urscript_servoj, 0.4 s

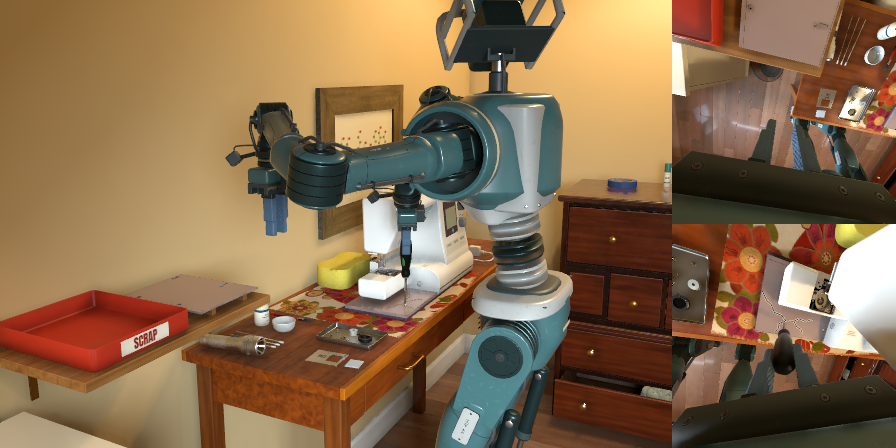R joints 105 33 -127 134 -106 76 -105, 310 -175 954, 12 -24 -96, 44 -86 27, 25. L joints 79 76 -66 123 95 -103 46, 357 328 1098, 0 0 -100, -1 -100 0, 23. Torso joints 471. Base. Camera -393 1389 1382, 49 -85 -21, -87 -50 -2
servoj([1.8324, 0.5762, -2.2188, 2.3474, -1.8491, 1.3220, -1.8343]) # right
rq_move(196) # right
servoj([1.3810, 1.3332, -1.1458, 2.1423, 1.6617, -1.7956, 0.8034]) # left
rq_move(201) # left
set_torso([0.471])
set_base([0.000, 0.000, 0.0000])

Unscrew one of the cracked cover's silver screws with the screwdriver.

servoj([1.7613, 0.6258, -2.1422, 2.3501, -1.8736, 1.3952, -0.9675]) # right
rq_move(254) # right
